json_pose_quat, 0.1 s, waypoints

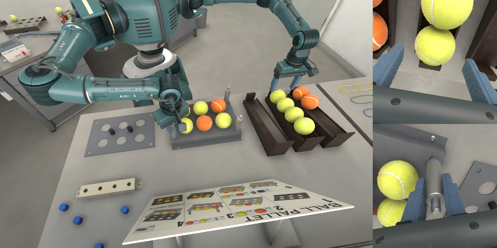R 421 -149 105, -13 -1 -99, 5 -100 0, 21. L 521 349 102, 0 -1 -100, -45 -89 1, 79. Base. Camera 791 -307 626, -53 31 -79, 57 82 -6
{"right": {"position": [0.421, -0.149, 0.105], "rotation": [0.003, 0.998, 0.023, -0.066], "gripper": 0.021}, "left": {"position": [0.521, 0.349, 0.102], "rotation": [0.003, 0.972, -0.234, 0.000], "gripper": 0.079}, "base": [0.000, 0.000, 0.000]}

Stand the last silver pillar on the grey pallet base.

{"right": {"position": [0.421, -0.149, 0.088], "rotation": [0.000, 0.997, 0.025, -0.072], "gripper": 0.000}, "left": {"position": [0.521, 0.349, 0.103], "rotation": [0.001, 0.972, -0.236, 0.000]}}
